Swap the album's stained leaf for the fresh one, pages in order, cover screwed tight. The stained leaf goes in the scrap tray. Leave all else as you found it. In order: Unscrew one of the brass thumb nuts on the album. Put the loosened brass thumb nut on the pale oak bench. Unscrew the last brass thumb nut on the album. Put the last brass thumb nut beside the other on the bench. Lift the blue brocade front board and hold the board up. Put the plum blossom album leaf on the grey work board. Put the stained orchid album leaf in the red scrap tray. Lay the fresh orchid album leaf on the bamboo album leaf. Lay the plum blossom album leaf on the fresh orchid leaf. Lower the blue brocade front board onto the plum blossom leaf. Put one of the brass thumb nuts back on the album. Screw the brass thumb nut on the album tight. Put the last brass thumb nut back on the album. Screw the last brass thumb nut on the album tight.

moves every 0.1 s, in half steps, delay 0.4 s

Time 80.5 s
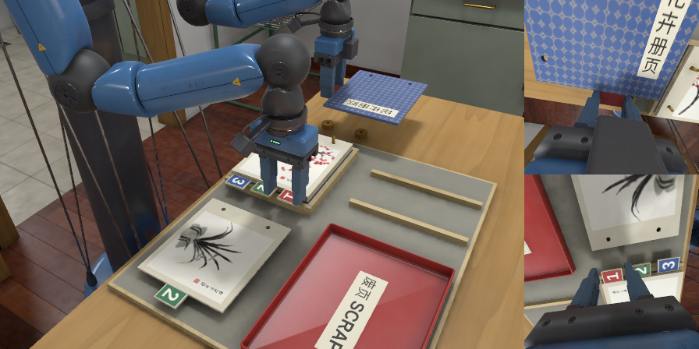C537 R507627403500600500416500554045e429579417 L534622484500600500447500415039e462580514

hold
R500508500
R501518498
R500520500
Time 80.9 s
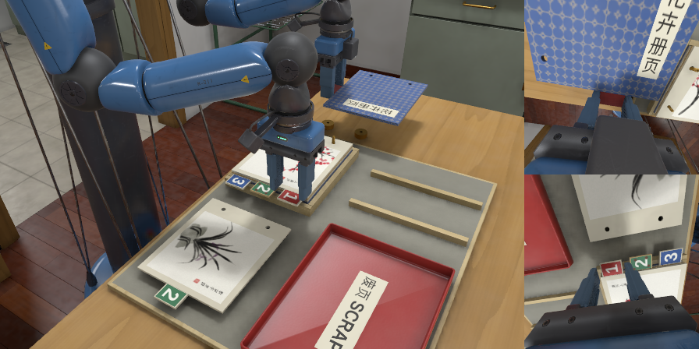C537 R508627405500600500416500553045e430579417 L534622484500600500447500415039e462580514

R498518499
R498512499
hold
hold
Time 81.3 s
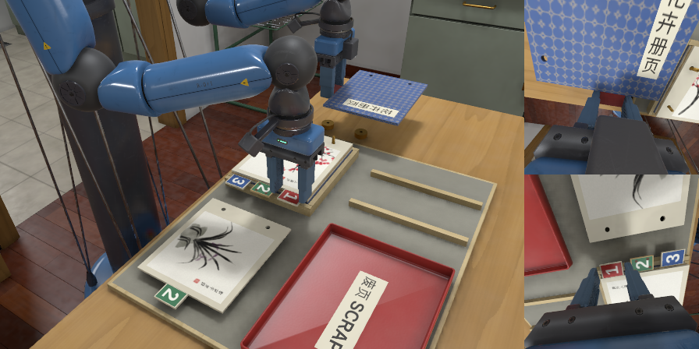C537 R508629404500600500416500553045e430579417 L534622484500600500447500415039e462580514

R502500501498500499460
R500500500498500499460
R500500500500500500460
R500500500500500500460
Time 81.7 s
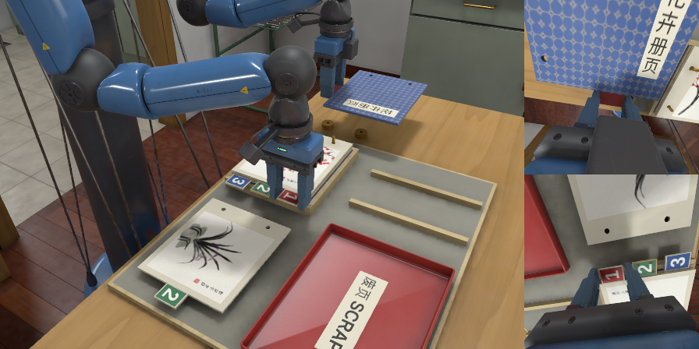C537 R508631404500600500415500553045e429579417 L534622484500600500447500415039e462580514

hold
hold
hold
hold
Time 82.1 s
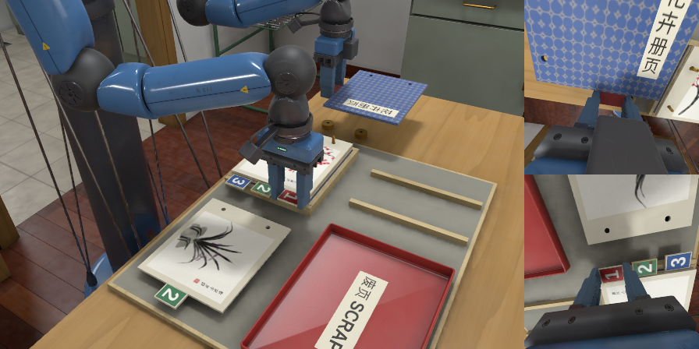C537 R508631404500600499415501553039e429579417 L534622484500600500447500415039e462580514

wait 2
R500486500
R500474500
R500464500
R501460498
R511464493
R528474487
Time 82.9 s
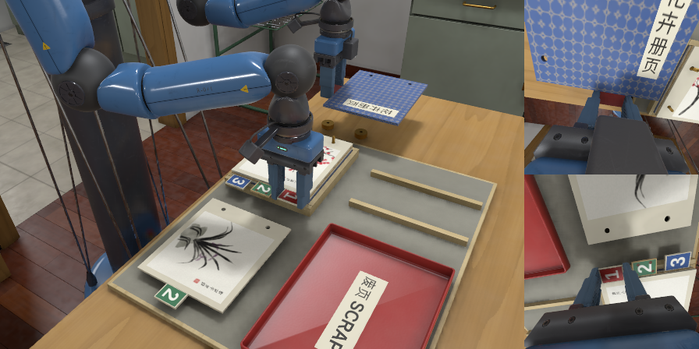C537 R508630404500600499415501553039e429579417 L534622484500600500447500415039e462580514

R555484473
R575494460
R585498455
R588500454
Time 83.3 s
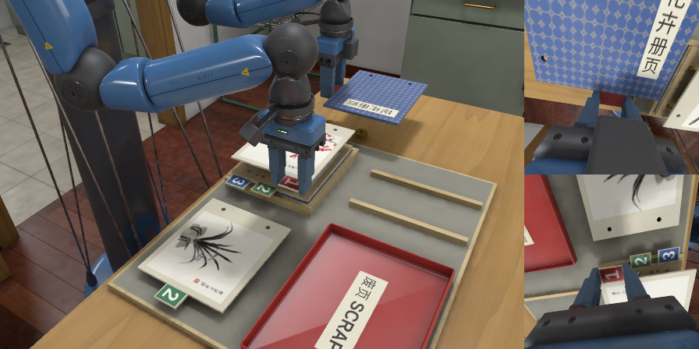C537 R510622403500600499415501553039e434578416 L534622484500600500447500415039e462580514

R588498454
R585498455
R580504457
R572514463
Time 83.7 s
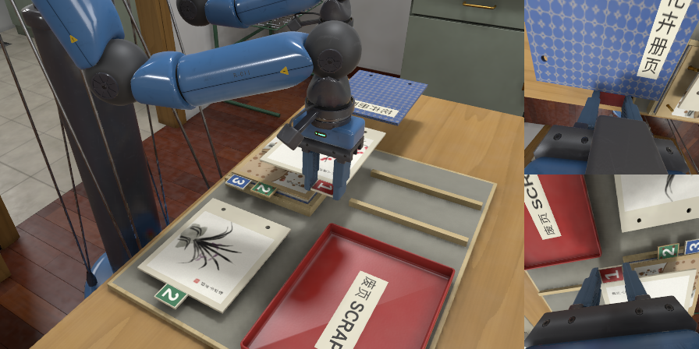C537 R527621395499600499415500553039e452571411 L534622484500600500447500415039e462580514

R547534477
R521548489
R505546498
R500534500
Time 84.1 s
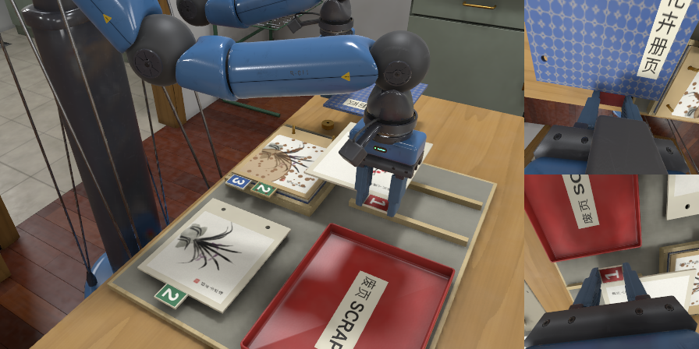C537 R545622385499600499415500553039e469559405 L534622484500600500447500415039e462580514

R497518501
hold
hold
R499506502
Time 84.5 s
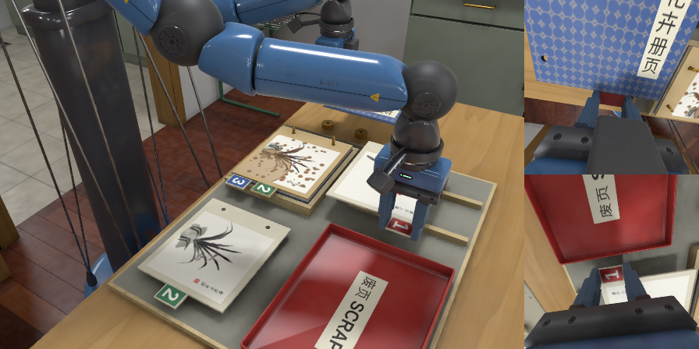C537 R550631383500600499416500553039e474554403 L534622484500600500447500415039e462580514

R499510502
R500510500
R500510500
R500506500
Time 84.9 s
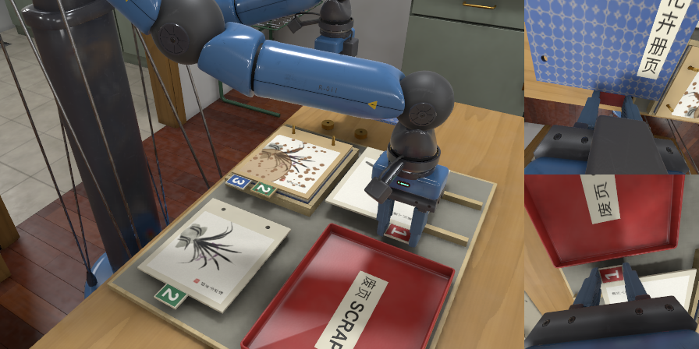C537 R549633383500600499415501553039e474554403 L534622484500600500447500415039e462580514

R500504500500500500510
R500502500501500498506
hold
hold
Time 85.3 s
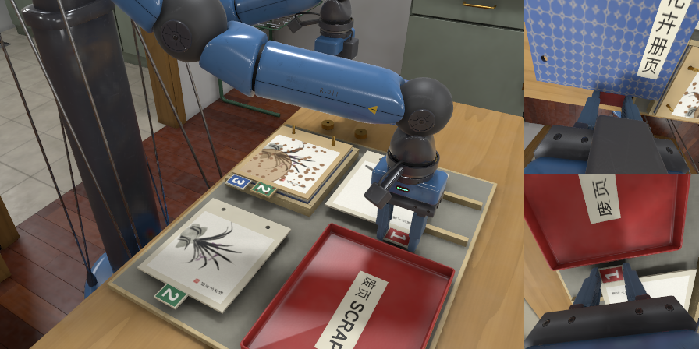C537 R549636383500600499415501553039e475553403 L534622484500600500447500415039e462580514

hold
hold
hold
hold
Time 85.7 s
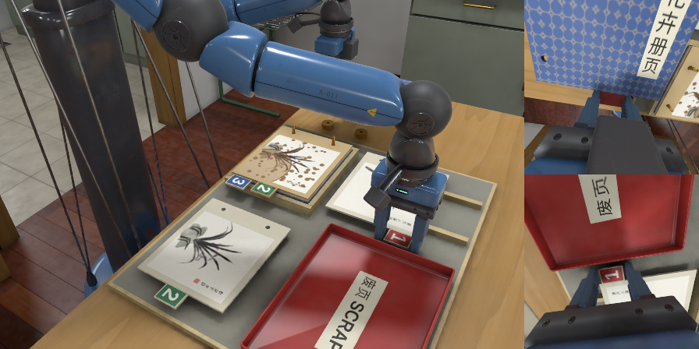C537 R549636383501600499415501553049e475553403 L534622484500600500447500415039e462580514

R499480502
R494464504
R474460514
R449462528 L500498500
R425476542
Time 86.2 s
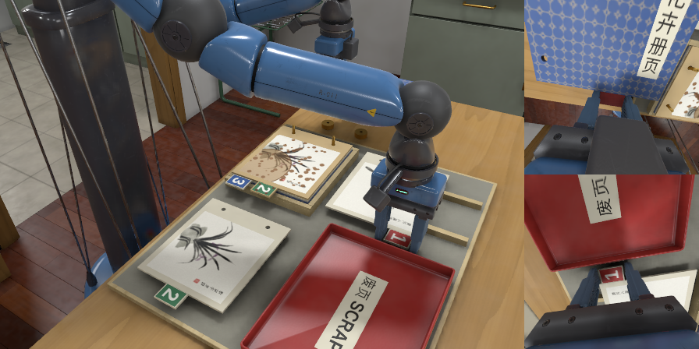C537 R549635383501600499415501553045e474554403 L534622484500600500447500415039e462580514

R408492551
R401502553501500503500
R401502553
R403502554
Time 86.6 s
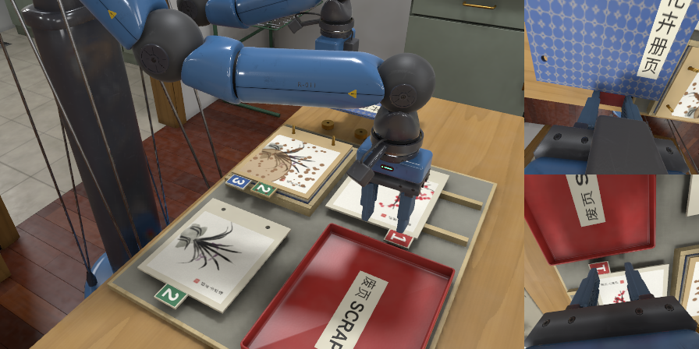C537 R540627388501600499415502553045e461566408 L534622484500600500447500415039e462580514

R403502554
R403502554
R407502551
R428502539
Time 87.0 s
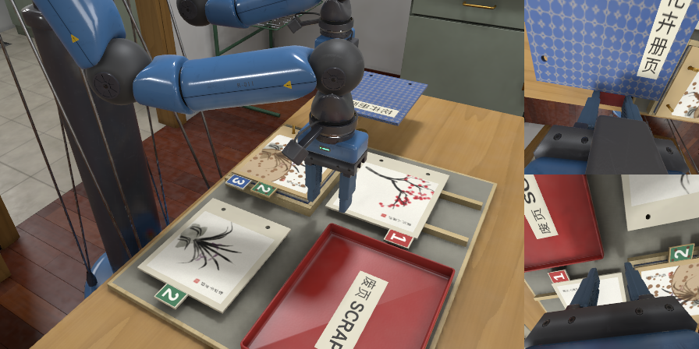C537 R518627400501600499415501553045e440576415 L534622484500600500447500415039e462580514

R454502526
R476502512
hold
hold
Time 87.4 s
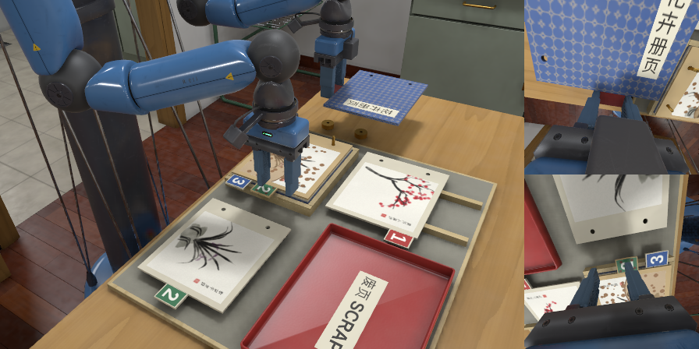C537 R499627410501600499416501554045e420580419 L534622484500600500447500415039e462580514

hold
R500510500
R500518500
R500522500
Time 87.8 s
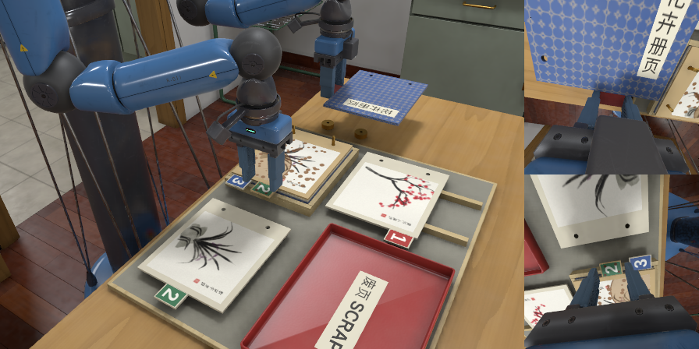C537 R496627412500600500415500553045e417580419 L534622484500600500447500415039e462580514

R501518498
R501512498
R500506500
hold
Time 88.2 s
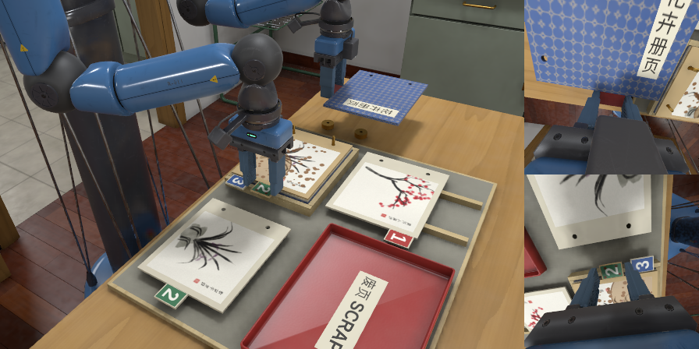C537 R496631412500600500415500553045e417580419 L534622484500600500447500415039e462580514

hold
R500498500500498500460
R500498500500500500460
R500500500500500500460
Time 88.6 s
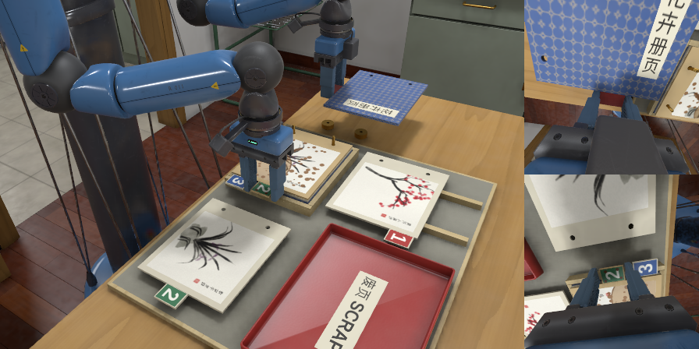C537 R497633412500600500415500553045e417580419 L534622484500600500447500415039e462580514

hold
hold
R500498500500500500460
hold
hold
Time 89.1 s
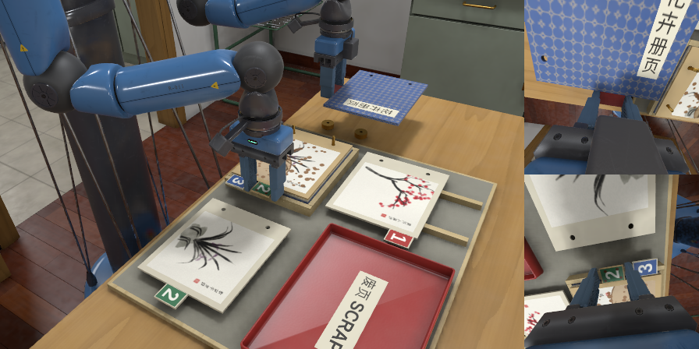C537 R497633412500600500415500553043e417580419 L534622484500600500447500415039e462580514

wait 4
R500486500
R500474500
R500464500
R498460499
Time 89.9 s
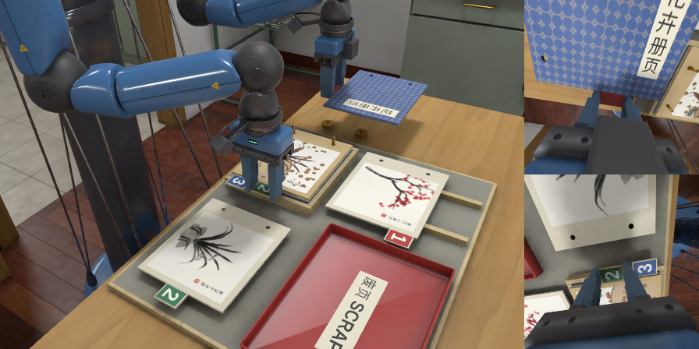C537 R497632412500600500415500553039e417580419 L534622484500600500447500415039e462580514

R502460490
R505468474
R511482447
R517494421
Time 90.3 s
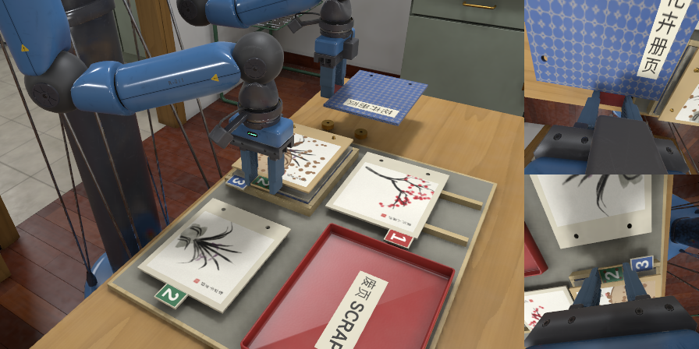C537 R497626411500600499415500553039e418580419 L534622484500600500447500415039e462580514

R520498405
R520500401
R520500401
R520498401
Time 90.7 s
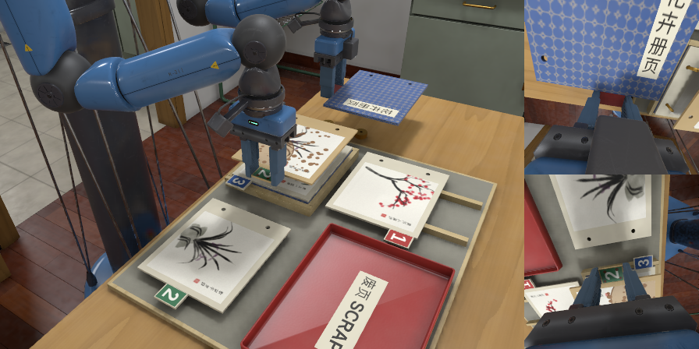C537 R499621403500600500415500553039e423580417 L534622484500600500447500415039e462580514

R521498399
R521500399
R520500401500502500500
R522498401
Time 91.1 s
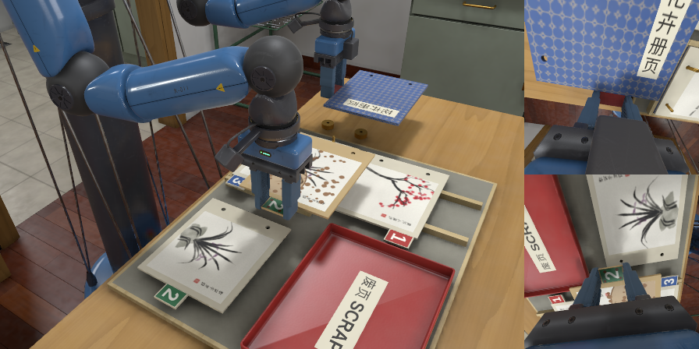C537 R503621381500600500415500553039e432578411 L534622484500600500447500415039e462580514

R522498401
R519498403499500497500
R518502404
R518508411
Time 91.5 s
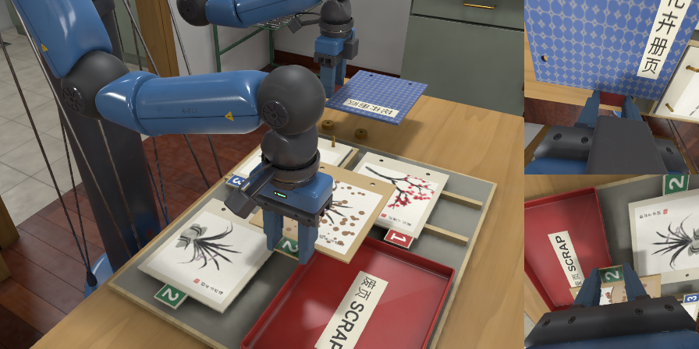C537 R508621359499600500416499554039e443573400 L534622484500600500447500415039e462580514

R515524437
R509542465
R503544486
R501534498
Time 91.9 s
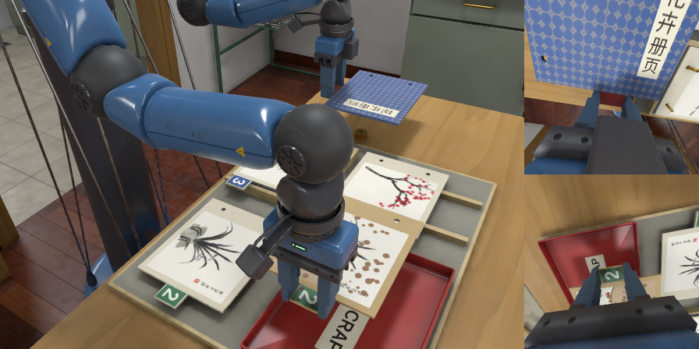C537 R512622338500600500416500554039e451565387 L534622484500600500447500415039e462580514

R501518503
hold
R499500502
hold
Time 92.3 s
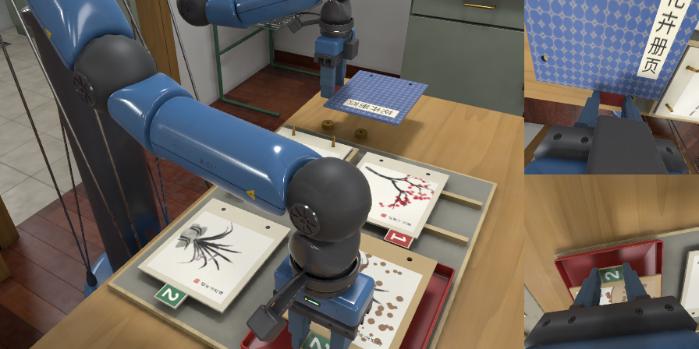C537 R514630330500600500416500554039e454562383 L534622484500600500447500415039e462580514

hold
hold
R499508502
R499520502
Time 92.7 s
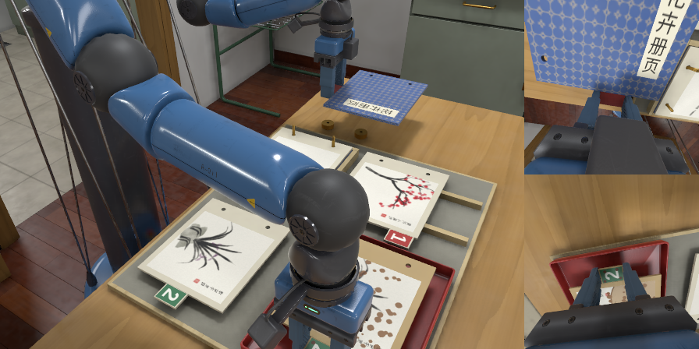C537 R514632331500600500416500554039e454562383 L534622484500600500447500415039e462580514

R499524502
R502520501
R500512500
R500506500500500500510
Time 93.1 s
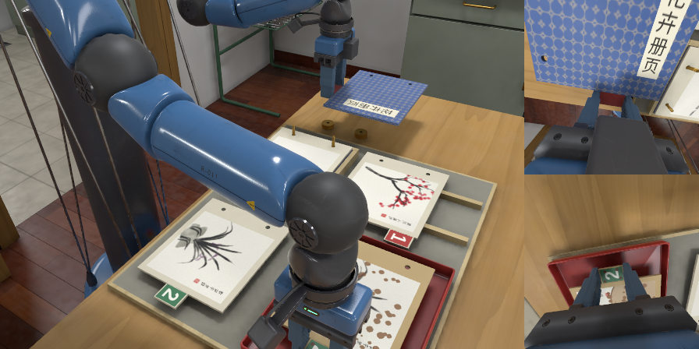C537 R514634331500600500416500554039e454562383 L534622484500600500447500415039e462580514

R499502502500500500506
R499500502
hold
hold
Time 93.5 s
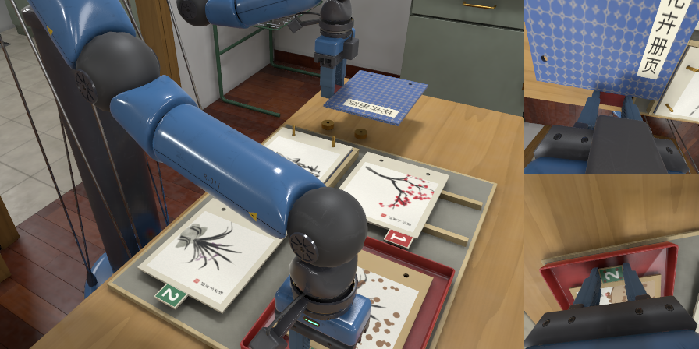C537 R514637331500600500416500554039e455561382 L534622484500600500447500415039e462580514

hold
hold
hold
hold
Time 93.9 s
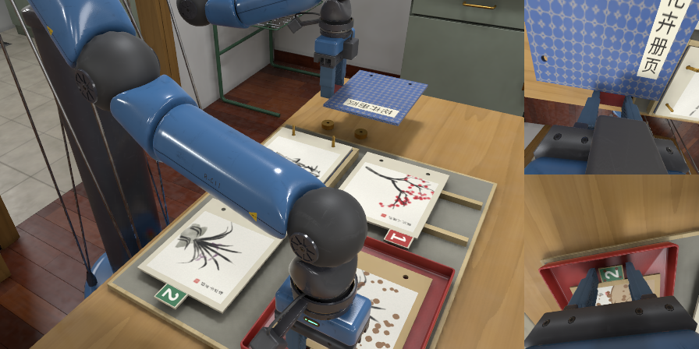C537 R514637331500600500416500554049e455561382 L534622484500600500447500415039e462580514

hold
R500484500
R496470500
R474464514
R446466529
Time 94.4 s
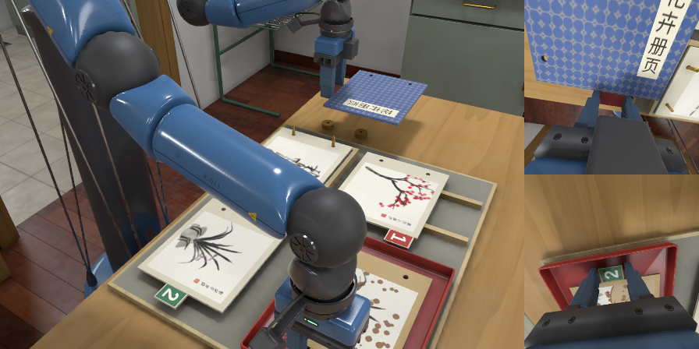C537 R514637331500600500416500554045e455561382 L534622484500600500447500415039e462580514

R423480540
R410494546
R407502549
R407504549
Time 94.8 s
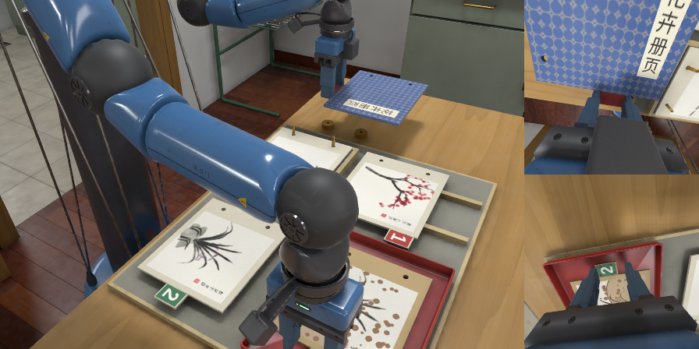C537 R508631334500600500416500554045e448567387 L535622484500600500447500415039e462580514

R407504549
R407504549
R410504548
R416502543
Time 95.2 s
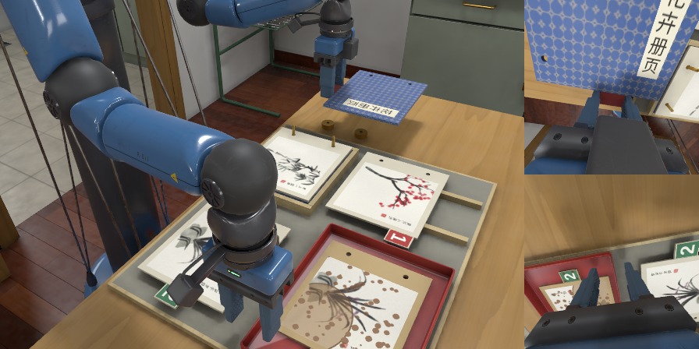C537 R489630344501600500416501554045e432576401 L534622484500600500447500415039e462580514

R437502532
R460502521
R481500510
hold
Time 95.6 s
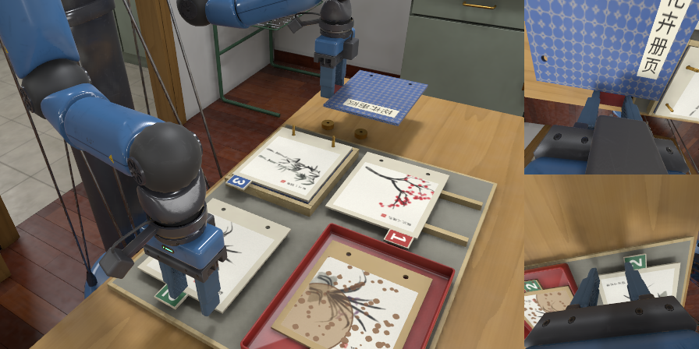C537 R469631354501600500416501554045e417580415 L534622484500600500447500415039e462580514

hold
hold
R500510500
R500520500
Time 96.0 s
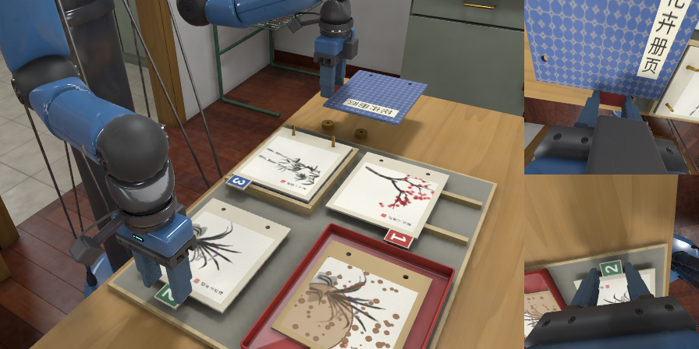C537 R464631357500600500416500554045e413580419 L534622484500600500447500415039e462580514

R500522500
R500518500
R500512500
R500506500
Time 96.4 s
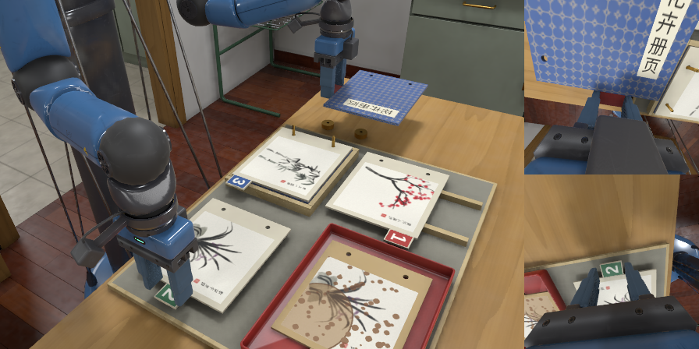C537 R464633357500600500416500554045e413580419 L534622484500600500447500415039e462580514

hold
hold
R500498500500500500460
R500498500502500501460
